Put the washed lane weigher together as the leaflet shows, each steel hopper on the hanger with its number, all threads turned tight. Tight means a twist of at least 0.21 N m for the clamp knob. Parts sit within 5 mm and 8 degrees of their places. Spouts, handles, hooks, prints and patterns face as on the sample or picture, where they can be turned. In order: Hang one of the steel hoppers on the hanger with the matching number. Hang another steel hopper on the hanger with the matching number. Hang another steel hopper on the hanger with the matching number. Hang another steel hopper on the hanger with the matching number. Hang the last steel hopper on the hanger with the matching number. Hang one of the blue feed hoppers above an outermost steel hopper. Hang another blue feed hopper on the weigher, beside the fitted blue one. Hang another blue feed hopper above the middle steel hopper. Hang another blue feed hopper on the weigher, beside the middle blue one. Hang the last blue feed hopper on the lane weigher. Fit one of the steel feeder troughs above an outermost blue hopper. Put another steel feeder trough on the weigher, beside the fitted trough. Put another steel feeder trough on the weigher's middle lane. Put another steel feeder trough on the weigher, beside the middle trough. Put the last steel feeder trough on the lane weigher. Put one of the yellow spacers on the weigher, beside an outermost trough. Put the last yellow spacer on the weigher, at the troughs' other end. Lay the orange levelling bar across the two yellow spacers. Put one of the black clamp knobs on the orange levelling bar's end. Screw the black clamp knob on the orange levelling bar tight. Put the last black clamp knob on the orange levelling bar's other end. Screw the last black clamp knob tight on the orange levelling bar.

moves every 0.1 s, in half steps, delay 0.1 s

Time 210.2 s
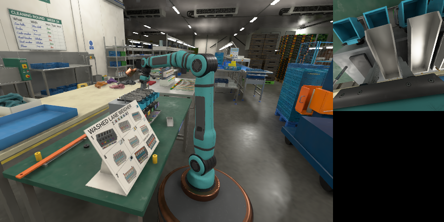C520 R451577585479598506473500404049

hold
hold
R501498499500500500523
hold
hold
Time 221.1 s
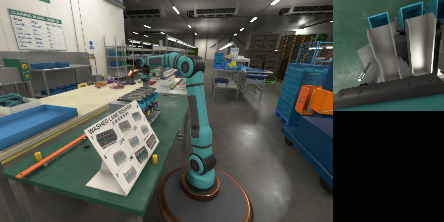C520 R456578605500600500474500404049

hold
hold
R503496497500500500523
hold
hold
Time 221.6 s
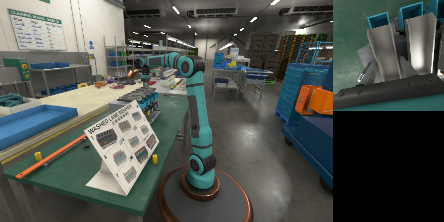C520 R456578605500600500473500404072

R501498499
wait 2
R501484499
R500466497
R495438488500502500500
R487418474500504500500
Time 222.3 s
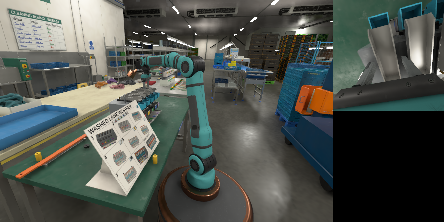C520 R456576605500600500473500404072

R471408448500508500500
R454408423500514500500
R441412402500518500500
R432418389500520500500
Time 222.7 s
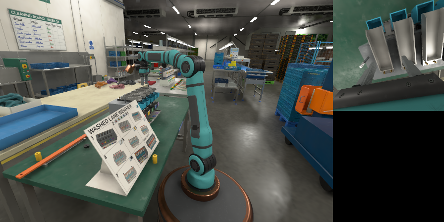C520 R451563597500600500469500405072

R428432382500520500500
R424450377500520500500
R420472373499522501500
R418492371499522501500
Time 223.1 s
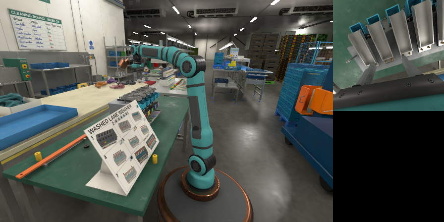C520 R440553580500600500459501409072

R420512370499522501500
R421528372499520501500
R421540374500520500500
R421548374500520500500
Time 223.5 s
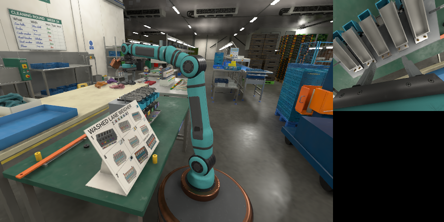C520 R427555560500600500449500414072

R422550376500520500500
R422550376499520501500
R422550376500520503500
R422550376500520503500
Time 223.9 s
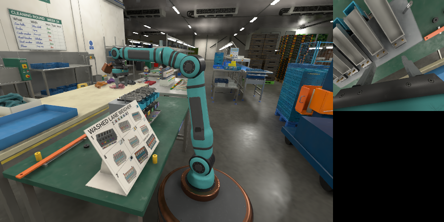C520 R415563542501600500440501420072

R422552376499520501500
R422550376499520501474
R422550376499520501500
R422550376499520501500
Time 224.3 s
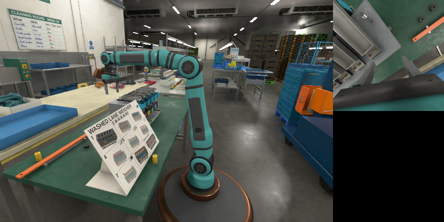C520 R403571523500600500432500427060

R422550376499520501500
R422550376500520500500
R421550374500520500500
R421550374500518500500
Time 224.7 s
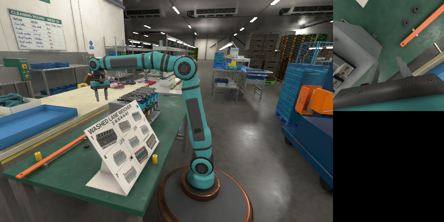C520 R391579504500600500424500435046

R422550376499518501500
R422550376499520501500
R422550376499520501500
R422550376499520501500
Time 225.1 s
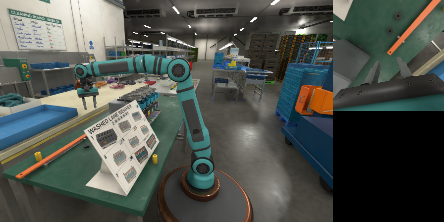C520 R379587486500600500418500443046

R422552376499520501500
R422550376499520501500
R422552376500520500500
R422550376500520500500
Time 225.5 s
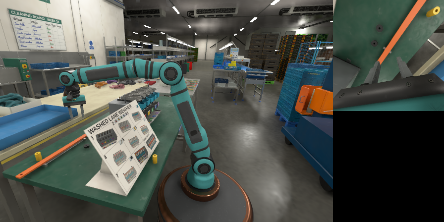C520 R367595467500600500412500452046

R422550376500520500500
R421550374499520501500
R421550374499520501500
R422552376499520501500
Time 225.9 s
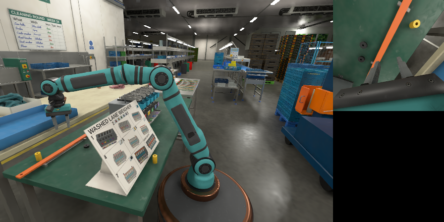C520 R355603448500600500408501461046

R424550380499518501500
R429546386499518501500
R444536408500514500500
R459526431500510500500
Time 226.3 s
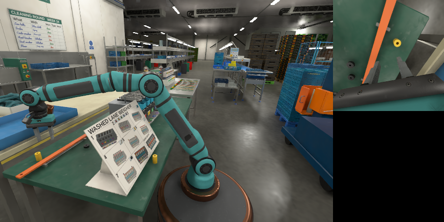C520 R343611430500600500404500471046

R478514461500506500500
R490504480
hold
hold
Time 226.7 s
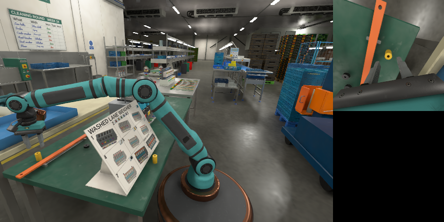C520 R339614424500600500403500474046

hold
hold
R503508497
R504522499
R506546497
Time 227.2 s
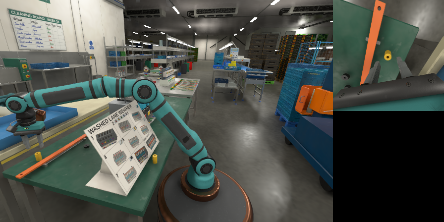C520 R339615423500600500403500474046

R504564499
R503566497
R503554497
R503534497
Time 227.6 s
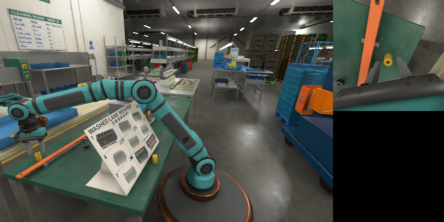C520 R339625423501600500403500474046

hold
hold
R503500500500500500467
hold
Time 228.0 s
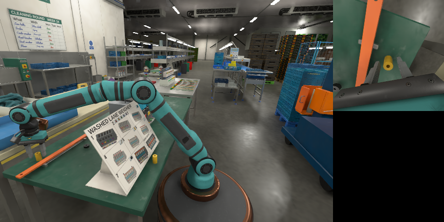C520 R339627423500600500403500474043

hold
R501496499
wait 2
R501482499
R506464503
R520442517
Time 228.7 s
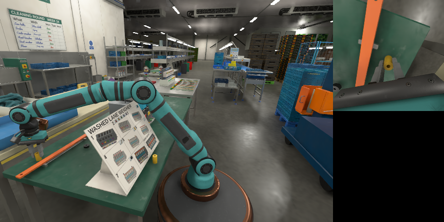C520 R339626423501600500403500474023

R539426534
R562418557
R581416575
R595418587
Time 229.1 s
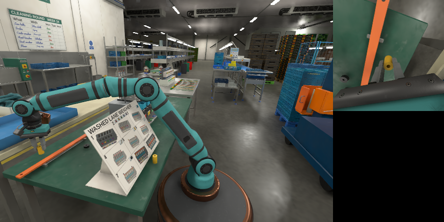C520 R345616429500600500403500474023

R600418593
R603418596
R602418594
R603418596
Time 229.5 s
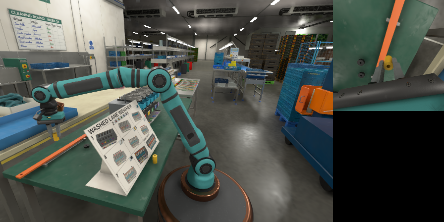C520 R359604443500600499403500474023

R602418594
R603420596
R602418594
R602420594
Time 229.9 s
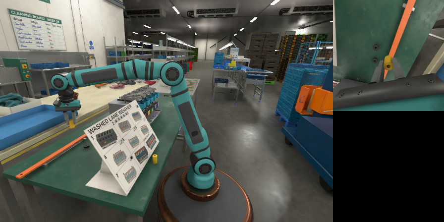C520 R376591459500600499403500474023

R602418594
R602420594
R603420596
R604420594
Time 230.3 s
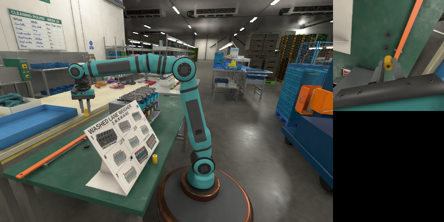C520 R389580472500600499403500474023

R603418593
R603418593
R602418594
R602420594
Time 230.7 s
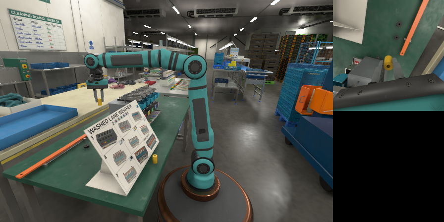C520 R404568487500600499403500474023

R603418596
R602420594
R600422593
R590432581
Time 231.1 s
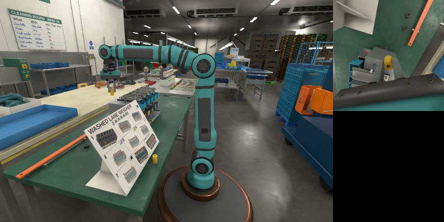C520 R419557502500600499403500474023

R575446567
R552474545
R531498526
R515510511
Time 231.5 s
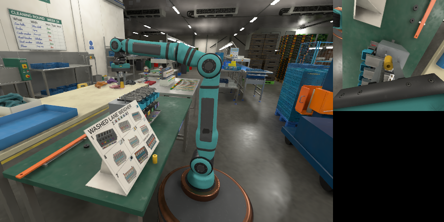C520 R431549512500600500403500474023

R508508503
hold
hold
hold
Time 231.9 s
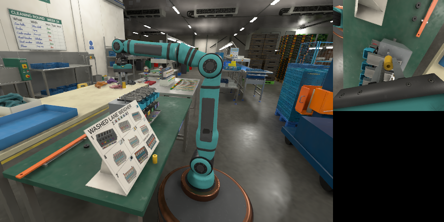C520 R431551513500600500403500474023

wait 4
R503506500
R503516500
R503530500
R501538499
R503540497
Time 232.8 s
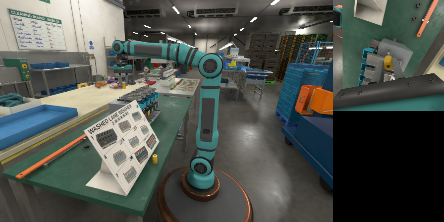C520 R431554513500600500403500474023

R503534497
R503526497
R501518499
R501514499
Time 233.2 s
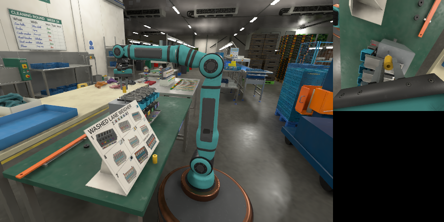C520 R431559513500600500403500474023

R501510499
R503510500
R504508499
hold
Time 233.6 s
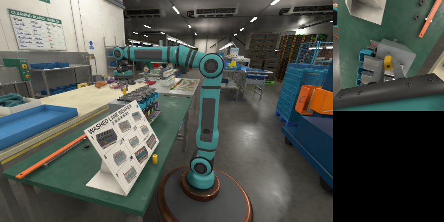C520 R431561513500600500403500474023

R503502497
hold
hold
hold
R501510499
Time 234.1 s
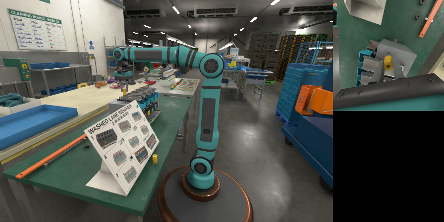C520 R431562513500600500403500474023

R501524499
R503544500
R503556500
R504560499
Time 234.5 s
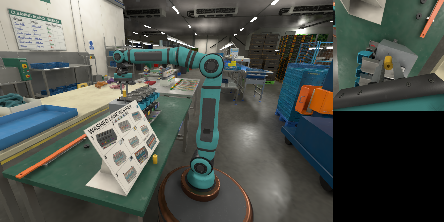C520 R431569513501600500403500474023

R503558497
R503546497
R501534499
R501520499
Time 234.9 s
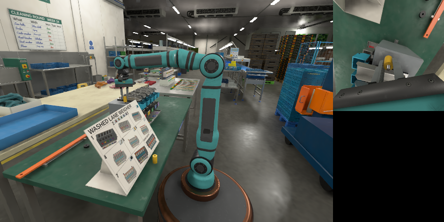C520 R431576513501600500403500474023

hold
hold
hold
R503498497500502500523
hold
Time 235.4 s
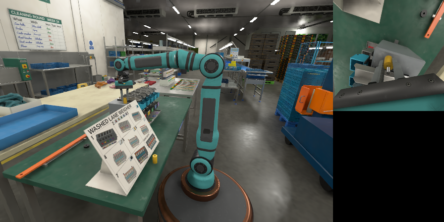C520 R431577513500600500403500474023

hold
hold
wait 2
R503484500
R503466500
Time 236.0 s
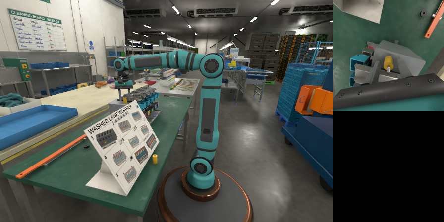C520 R431577513501600500403500475046

R501436499
R503414494
R514414479500502500500
R526430457500504500500
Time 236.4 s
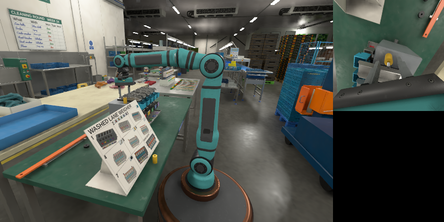C520 R431568513500600500403500475046

R545454427500510500500
R559472401500512500500
R571482382500516500500
R578488372500516500500
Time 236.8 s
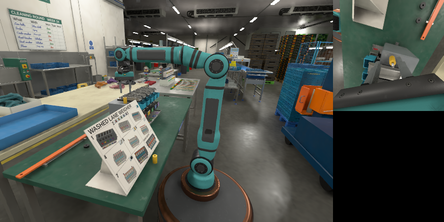C520 R437561503500600500402500480046

R581490369500518500500
R580492368499518501500
R580490368499518501500
R580492368499518501500
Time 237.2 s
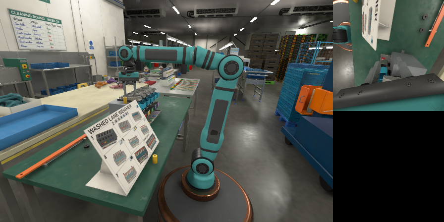C520 R449560483500600500401500489046

R580500368500518500500
R579510369499518499500
R577530371499518499500
R574548376497518500500
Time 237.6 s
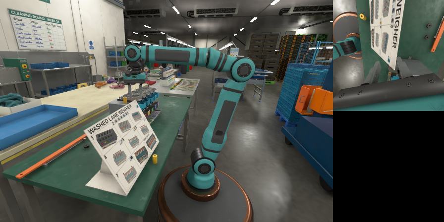C520 R462561461500600501400500500046

R568570384497520500500
R563588394497520500500
R556604404499518499500
R551614413499518499500
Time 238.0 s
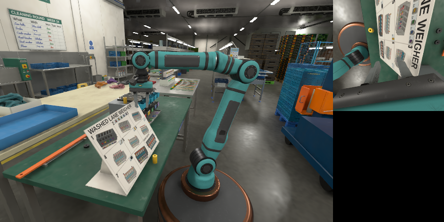C520 R471571446500600500400500509046

R548622419500518500500
R545624421500518500500
R543626423500518500500
R543624423497516500500
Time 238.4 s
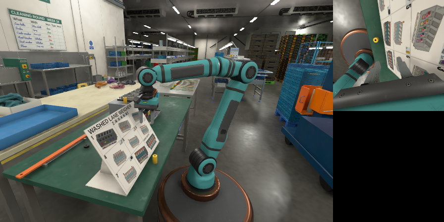C520 R479589434500600501402500518046

R542622427497516500500
R540614431497516500500
R532594444500512500500
R525568459500510500500
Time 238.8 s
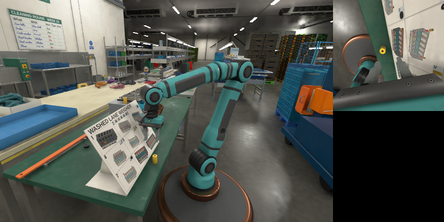C520 R485607423500600500404500527046

R514540474
hold
hold
hold
